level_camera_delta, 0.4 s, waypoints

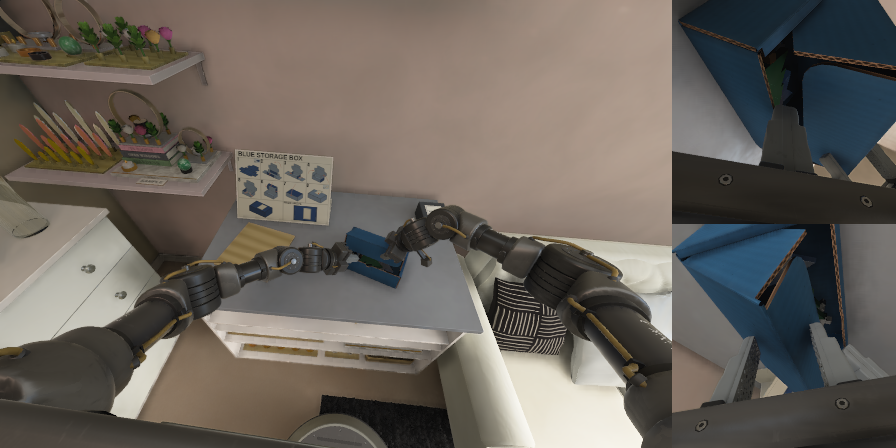R 209 643 513, -17 88 44, -50 30 -81, 48. L 99 696 512, 73 53 43, 46 -85 27, 0. Base. Head 6 45. Camera 786, 3 71 70, 100 -5 0

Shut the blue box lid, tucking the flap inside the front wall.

R493535484489497500532 L499497497499500502501 B500500500
